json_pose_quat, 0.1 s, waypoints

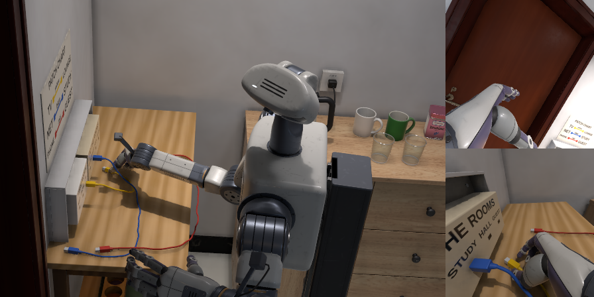R 602 -554 28, 65 -4 -76, -6 -100 0, 13, tips 14 28 124, 15 67 125, 6 44 74, -10 40 66, -22 39 60. L 248 392 535, 53 -82 -24, -84 -45 -32, 96, tips 15 12 123, 21 -106 124, 4 -106 125, -13 -107 122, -28 -104 102. Camera 80 1331 1421, 7 -83 -55, -99 -13 8
{"right": {"position": [0.602, -0.554, 0.028], "rotation": [0.009, 0.937, -0.027, 0.347], "gripper": 0.013, "thumb": [0.014, 0.028, 0.124], "index": [0.015, 0.067, 0.125], "middle": [0.006, 0.044, 0.074], "ring": [-0.010, 0.040, 0.066], "little": [-0.022, 0.039, 0.060]}, "left": {"position": [0.248, 0.392, 0.535], "rotation": [0.201, 0.619, -0.486, 0.584], "gripper": 0.096, "thumb": [0.015, 0.012, 0.123], "index": [0.021, -0.106, 0.124], "middle": [0.004, -0.106, 0.125], "ring": [-0.013, -0.107, 0.122], "little": [-0.028, -0.104, 0.102]}}

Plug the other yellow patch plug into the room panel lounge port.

{"right": {"position": [0.611, -0.552, 0.016], "rotation": [0.012, 0.938, -0.030, 0.346], "gripper": 0.007, "thumb": [0.015, 0.032, 0.124], "index": [0.015, 0.063, 0.125], "middle": [0.006, 0.044, 0.073]}, "left": {"position": [0.249, 0.393, 0.535]}}
